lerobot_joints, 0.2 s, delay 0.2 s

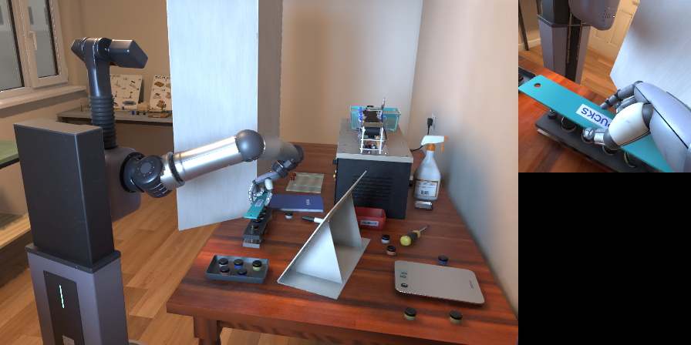R joints 135 58 20 77 150 105 84, 360 -351 119, -49 -12 -86, -23 97 0, 21, tips 13 16 104, 13 62 105, 5 38 53, -9 37 47. Torso joints 643. Base. Camera -854 -961 676, 85 43 -32, 45 -89 1
{"j1.pos": 134.6, "j2.pos": 57.9, "j3.pos": 20.5, "j4.pos": 76.6, "j5.pos": 150.0, "j6.pos": 104.6, "j7.pos": 84.5, "grip.pos": 26, "thumb_x.pos": 12.7, "thumb_y.pos": 16.5, "thumb_z.pos": 104.4, "index_x.pos": 12.8, "index_y.pos": 62.2, "index_z.pos": 105.1, "middle_x.pos": 5.3, "middle_y.pos": 37.9, "middle_z.pos": 52.9, "ring_x.pos": -8.5, "ring_y.pos": 36.6, "ring_z.pos": 47.1, "t1.pos": 643.4, "forward.pos": 0.0, "left.pos": 0.0, "turn_left.pos": 0.0}

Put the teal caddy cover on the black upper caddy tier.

{"j1.pos": 124.7, "j2.pos": 52.9, "j3.pos": 23.5, "j4.pos": 71.7, "j5.pos": 152.1, "j6.pos": 101.3, "j7.pos": 80.2, "grip.pos": 7, "thumb_x.pos": 15.9, "thumb_y.pos": 50.4, "thumb_z.pos": 91.5, "index_x.pos": 17.3, "index_y.pos": 29.0, "index_z.pos": 91.7, "middle_x.pos": 5.2, "middle_y.pos": 37.4, "middle_z.pos": 53.6, "ring_x.pos": -8.5, "ring_y.pos": 36.6, "ring_z.pos": 47.1, "t1.pos": 643.4, "forward.pos": 0.1, "left.pos": 0.0, "turn_left.pos": 0.0}
